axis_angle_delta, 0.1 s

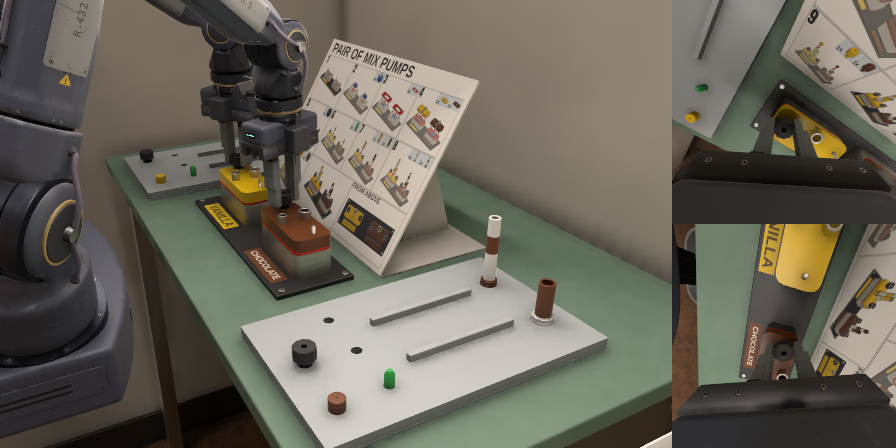R 425 -51 73, 0 0 -100, 94 34 0, 27. L 424 150 72, 0 0 -100, 50 -87 0, 25. Base. Camera 83 -876 439, 42 80 -42, 88 -47 -1

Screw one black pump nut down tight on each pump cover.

right position: -0.1 0.1 0.0; rotation: 0.00 0.00 -1.00 18.5; gripper: 0.0
left position: -0.1 0.0 0.0; rotation: 0.00 0.00 -1.00 18.5; gripper: 0.0
base: 0.0 0.0 0.0
